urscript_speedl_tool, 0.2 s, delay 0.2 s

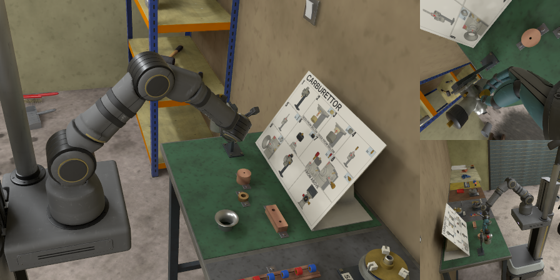R 92 743 1193, -28 1 96, 20 98 5, 11, tips 12 28 104, 20 52 105, 6 52 105. Base. Camera 903, 4 56 82, 100 -6 0

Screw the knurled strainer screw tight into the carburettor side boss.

speedl(in_tool([0.002, 0.001, -0.004, -0.04, 0.02, 1.91]), a=5)
rq_move(255)
set_thumb([0.000, 0.000, 0.000])
set_index([0.000, 0.000, 0.000])
set_middle([0.000, 0.000, 0.000])
set_base([0.000, 0.000, 0.00])
